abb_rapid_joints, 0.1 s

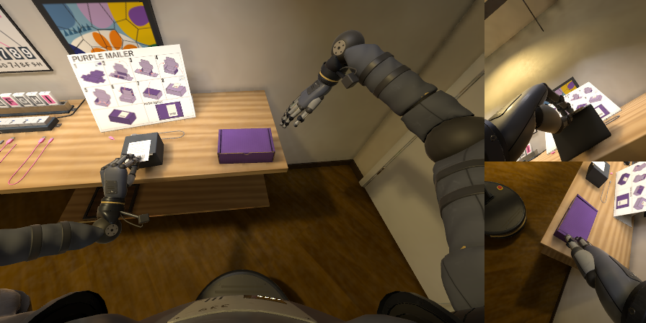R joints 82 34 -70 66 88 -94 -55, 613 -244 957, -3 -41 -91, 7 91 -41, 29, tips 55 104 74, 27 143 96, 5 153 102, -18 145 98, -40 123 85. L joints 45 73 -103 106 -81 -80 148, 505 361 878, 95 -3 -30, -30 1 -95, 0, tips 15 -38 124, 24 -51 126, 7 -52 125, -10 -40 63, -21 -39 57. Torso joints 655. Base. Head 0 52. Camera 125 0 1360, 62 0 -79, 0 -100 0
T_ROB_R: MoveAbsJ [82.1,34.2,-70.4,66.1,88.5,-93.6,-54.8], vmax, fine, tool0;
T_ROB_R: g_MoveTo 29.2;
T_ROB_R: Set_thumb [55.5,104.0,74.2];
T_ROB_R: Set_index [27.1,143.1,96.3];
T_ROB_R: Set_middle [4.6,153.2,101.6];
T_ROB_R: Set_ring [-17.7,144.6,97.7];
T_ROB_R: Set_little [-39.6,123.0,85.3];
T_ROB_L: MoveAbsJ [45.4,72.9,-103.0,106.3,-81.0,-79.5,147.7], vmax, fine, tool0;
T_ROB_L: g_MoveTo 0.0;
T_ROB_L: Set_thumb [15.0,-38.0,124.0];
T_ROB_L: Set_index [24.3,-51.4,125.9];
T_ROB_L: Set_middle [6.6,-51.8,125.5];
T_ROB_L: Set_ring [-9.7,-40.1,62.9];
T_ROB_L: Set_little [-20.9,-39.2,56.8];
Set_torso [655.2];
Set_base [0.0,0.0,0.0];
Set_head [0.1,52.0];

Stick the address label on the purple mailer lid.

T_ROB_R: MoveAbsJ [82.1,34.3,-70.4,66.4,88.5,-93.6,-54.7], vmax, fine, tool0;
T_ROB_R: g_MoveTo 29.3;
T_ROB_R: Set_thumb [55.5,103.9,74.2];
T_ROB_R: Set_middle [4.8,153.9,101.4];
T_ROB_R: Set_little [-39.5,122.5,84.7];
T_ROB_L: MoveAbsJ [45.6,74.3,-102.8,108.4,-80.9,-79.1,146.8], vmax, fine, tool0;
T_ROB_L: Set_thumb [15.1,-41.7,122.7];
T_ROB_L: Set_index [23.0,-46.8,124.0];
T_ROB_L: Set_middle [6.3,-48.2,123.8];
T_ROB_L: Set_ring [-9.7,-41.1,60.9];
T_ROB_L: Set_little [-21.0,-40.2,55.6];
Set_base [-0.1,0.0,0.0];
Set_head [-0.1,52.0];
